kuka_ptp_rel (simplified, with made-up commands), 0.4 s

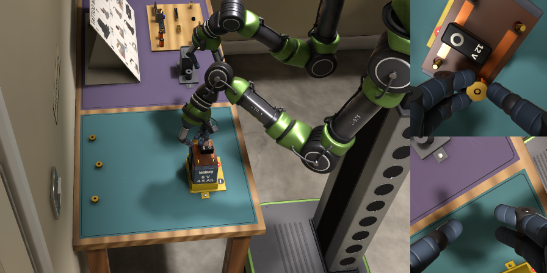R joints 2 -9 135 -16 -89 -161, 422 -261 172, 0 0 -100, -90 44 0, 30, tips 0 -24 146, 12 23 147, -12 23 146. L joints -35 9 107 -34 -95 -127, 484 14 127, -2 0 -100, 89 46 -2, 11, tips 0 16 144, 12 -12 145, -12 -13 145. Torso joints 709. Base. Camera 678 1079 1365, -14 -65 -75, -99 14 6

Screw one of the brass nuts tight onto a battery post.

R: GRIP(30.4)
L: PTP_REL {A1 2.94, A2 -2.27, A3 2.88, A4 13.22, A5 8.14, A6 -20.11}
L: GRIP(0.0)
L: SET_thumb({thumb_x 0.0, thumb_y -2.9, thumb_z -1.5})
L: SET_index({index_x 0.0, index_y 1.9, index_z -0.9})
L: SET_middle({middle_x 0.0, middle_y 2.1, middle_z -0.8})
